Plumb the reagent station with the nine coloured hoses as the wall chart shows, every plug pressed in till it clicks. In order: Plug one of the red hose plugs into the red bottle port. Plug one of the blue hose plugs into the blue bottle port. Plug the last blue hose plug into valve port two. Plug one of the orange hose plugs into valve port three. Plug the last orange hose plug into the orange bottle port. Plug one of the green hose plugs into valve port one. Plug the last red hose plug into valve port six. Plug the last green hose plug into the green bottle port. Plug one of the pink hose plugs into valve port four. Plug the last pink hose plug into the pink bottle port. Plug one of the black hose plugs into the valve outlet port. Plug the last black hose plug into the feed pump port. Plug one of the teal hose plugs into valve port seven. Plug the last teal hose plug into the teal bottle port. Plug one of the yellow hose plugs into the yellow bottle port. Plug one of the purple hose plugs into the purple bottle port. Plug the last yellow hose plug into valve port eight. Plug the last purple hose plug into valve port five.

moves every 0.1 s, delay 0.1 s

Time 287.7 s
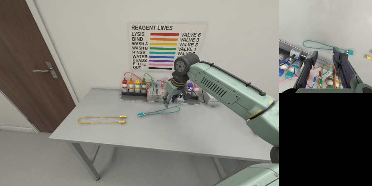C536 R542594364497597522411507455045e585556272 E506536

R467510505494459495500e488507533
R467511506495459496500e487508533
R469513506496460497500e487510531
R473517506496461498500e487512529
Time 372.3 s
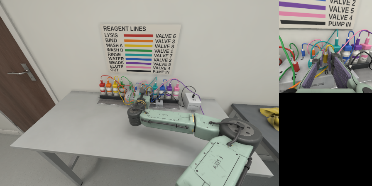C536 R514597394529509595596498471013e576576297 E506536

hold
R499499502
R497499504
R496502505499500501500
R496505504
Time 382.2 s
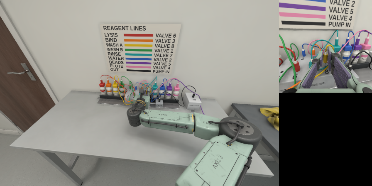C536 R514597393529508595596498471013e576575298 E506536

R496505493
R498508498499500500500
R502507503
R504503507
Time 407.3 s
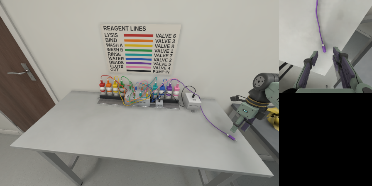C536 R622609330502600494593500537045e588554250 E506536

R497508501500491500500
R499504500500497500500
hold
hold
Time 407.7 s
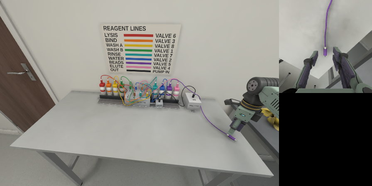C536 R620612330503600494585500553045e588557248 E506536

hold
R500502500500500500478
R500506500
R500514500500501500500
R500520500
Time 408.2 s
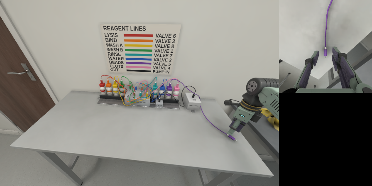C536 R620613330503600494585500553037e588557248 E506536

R500521500e502507500
R500517500
R500510500
R500505500
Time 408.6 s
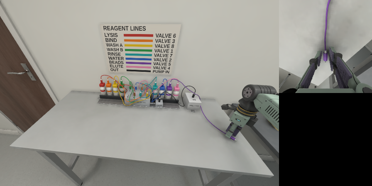C536 R620621330503600494585500552023e589560248 E506536

R500502500
hold
hold
R500500500499500500477
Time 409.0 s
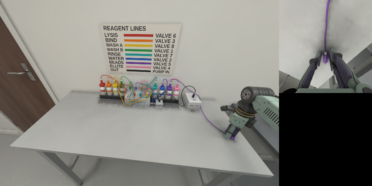C536 R620623330503600494585500552023e589561248 E506536

hold
hold
hold
hold
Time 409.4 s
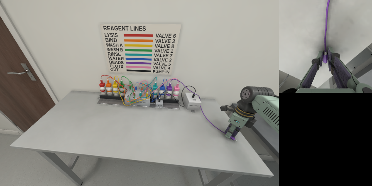C536 R620623330503600493585501552013e589561248 E506536

hold
R500499500
R500498500
R500495500
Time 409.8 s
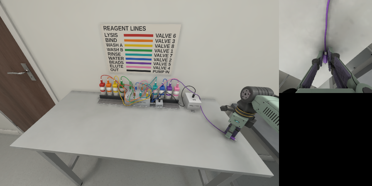C536 R620623330503600493585501552013e589561248 E506536

R500487500
R500479500
R500474500
R500476500
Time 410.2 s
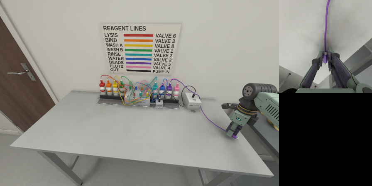C536 R620617330503600494585500552013e589559248 E506536

R500483500e497489501
R500491500500500500500
R500497500
hold
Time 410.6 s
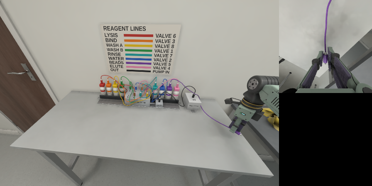C536 R620610330503600494585500552013e588555249 E506536

hold
R500498500
R499495500500497500500
R497486500501490500500
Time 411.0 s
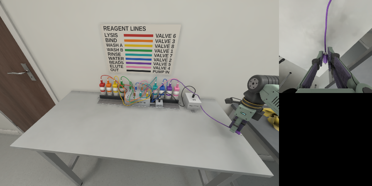C536 R620610330503600494585500552013e588555249 E506536

R495476500501481500500
R491467500501471501500
R488464501501463501500e496488497
R483464501501458501500e495487496
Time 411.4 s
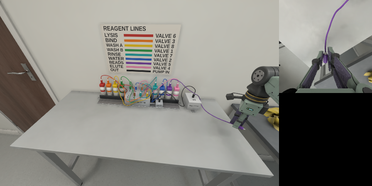C536 R617599330504600497564500577013e587553248 E506536

R480466501501457501500e496489496
R475469502501457500500e497493496
R471470502501456499500e498494496
R469474502501456499500e498496497
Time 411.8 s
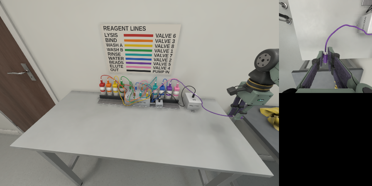C536 R608585331505600501508498600013e585548245 E506536

R467476503501456499500e499497498
R464480503501456498500e500499500
R463483504501457497500e500500502
R462486504500457497500e501503505
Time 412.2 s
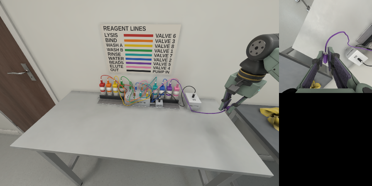C536 R594576332506600506447498585013e585547244 E506536

R462487504500457497500e501503506
R460489505501456496500e501502508
R459490505501456496500e502505510
R460492506500457495500e500500510
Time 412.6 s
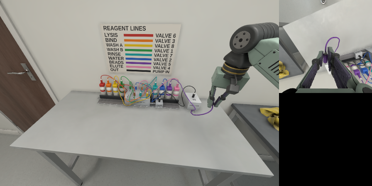C536 R577570335507599511407502538013e585547246 E506536

R460494506500457495500e496491507
R459495507500457494500e497493510
R459496507501456494500e500502516
R460498507501457493500e501506521
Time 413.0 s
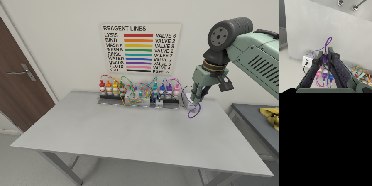C536 R561568337507599515403510477013e584545250 E506536

R459499508501457492500e500506524
R459500508500458492500e498505527
R460501509500458492500e495497521
R460502510501459491500e493491517
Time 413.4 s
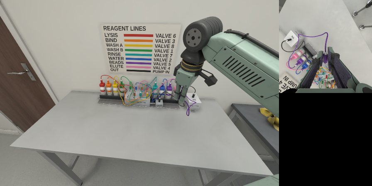C536 R544567341507598520437520425013e584547260 E506536

R460503510503460490500e493494519
R460504511507463489500e496502520
R461506513511468489500e497505519
R460506514515471488500e497505517
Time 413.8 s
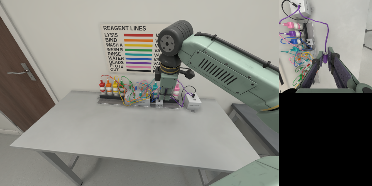C536 R527569346509595530489531406013e582545268 E506536

R461507514516474488500e497507518
R461508516517475486500e496510523
R462509517518477485500e494506522
R463511518518478483500
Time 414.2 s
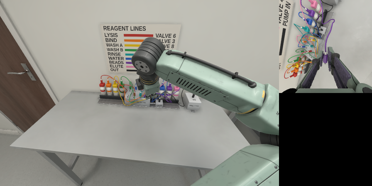C536 R511572352511583554531549418013e580548277 E506536

R465511519517480482500
R467513521517481481500e487500526
R469514522517482480500e485505530
R471516524517483478500e483507532
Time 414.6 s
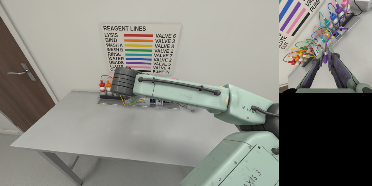C536 R497577361513564575565552445013e575547286 E506536

R472518526518485476500e480510536
R476519528518487475500e479511535
R479521529517488474500e476505531
R485521531516490474500e480509527
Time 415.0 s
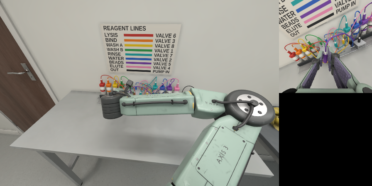C536 R486584372513540591590534472013e567550301 E506536

R489521532516492475500e480510525
R494522534515494478500
R498520533512496482500
R501515531507498489500
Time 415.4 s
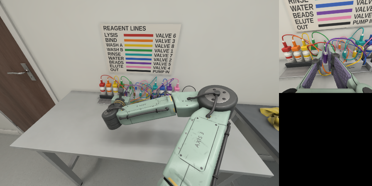C536 R481593385512515598599505487013e559553312 E506536

R503510528503499495500
R504506524
R504504519
R503502511
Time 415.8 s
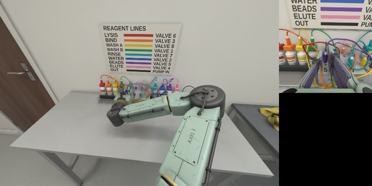C536 R482597396511510599599498489013e555555315 E506536

R502501506
hold
hold
hold
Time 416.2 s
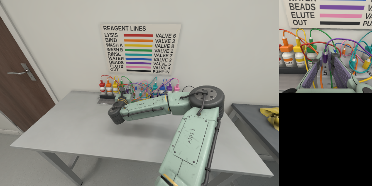C536 R482597398512510599599499489013e555556316 E506536

R501502499500500499500
R501505498500500498500
R500507498500500498500
R500507499
R500507500
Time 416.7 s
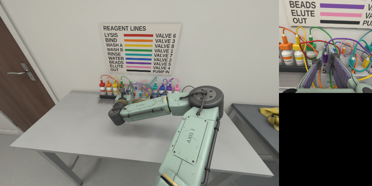C536 R482599398512510599599497489013e555556316 E506536

R500508500
R500509500
R500510500
R500511500
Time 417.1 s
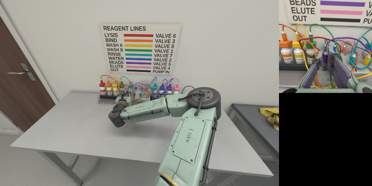C536 R482601398512509599599497489013e555559317 E506536

R501511500
R501509500e498499501
hold
R501503500
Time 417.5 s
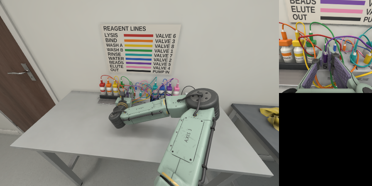C535 R482603398512508599599497489013e554560318 E506536

R501499500
hold
hold
R501499500500500499515
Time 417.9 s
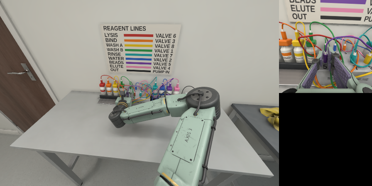C536 R482603398512510599599497489013e554558317 E506536

R501500500500500499512
R500500499
R499500497
R498499490
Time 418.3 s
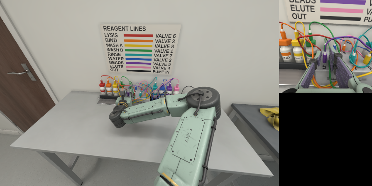C536 R482603398512510599599496489025e554558317 E506536

R498498483
R498498476
R497497472499501501500
R497496471495501501500
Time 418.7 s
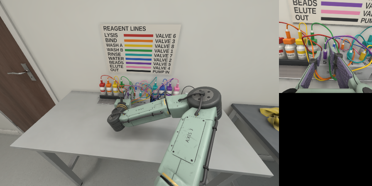C536 R481602391511510599599496489025e555558316 E506536

R497496471491500501500
R498494470485500501500
R497493469480500502500e513493486
R497492469476500503500e514503487
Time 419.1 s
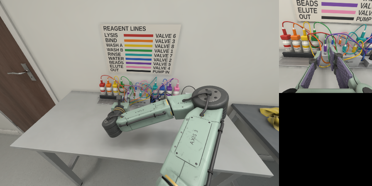C536 R480601379511522597599496489025e557555313 E506536

R498492469475500503520e514505489
R503490467476500502500e514499487
R511487464477500502500
R525486463478500503500
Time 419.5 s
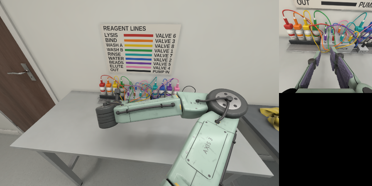C536 R480597365510553584599497490032e563555308 E506536

R539486465479501503500
R550488467480501502500
R555491470481501502500
R559493472481501503500
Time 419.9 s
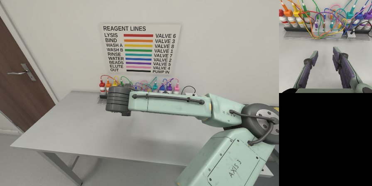C536 R493591350508575565600498490045e576557292 E506536

R560495475481501503500e526519446
R562496475481501502500e520505440
R562497475481501502500e513492438
R561499476481501502500e508490444
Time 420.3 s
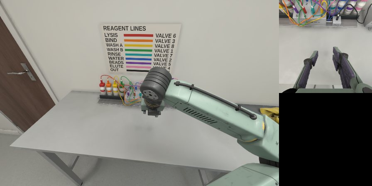C536 R518589339505590543599499490045e588564268 E506536

R563501477481501502500e502483447
R563503478481500502500e496475452
R562505478481501501500e495479464
R560509479481501501500e497492479
